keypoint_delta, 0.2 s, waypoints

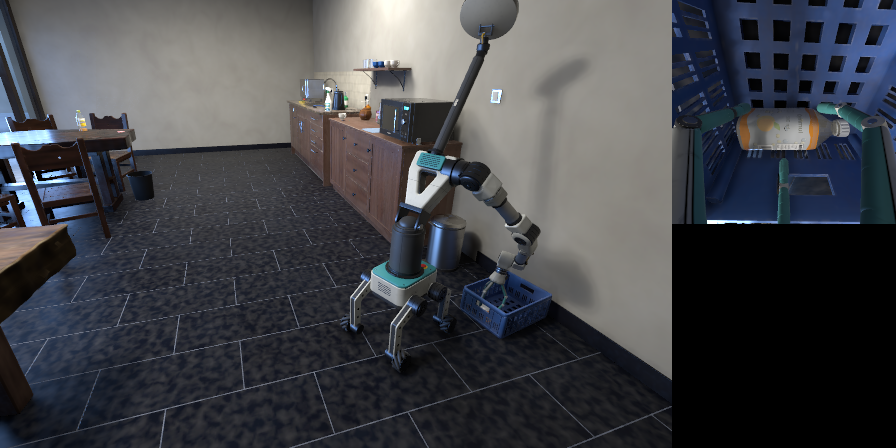R 897 1226 1654, -24 96 -14, 1 -14 -99, 114, tips 0 -64 200, 55 32 200, -55 32 200. Base. Camera 1314, 0 40 92, 100 -1 0

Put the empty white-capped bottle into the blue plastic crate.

R496520499498501502499498494t500500500i500500500m500500500 B500500500
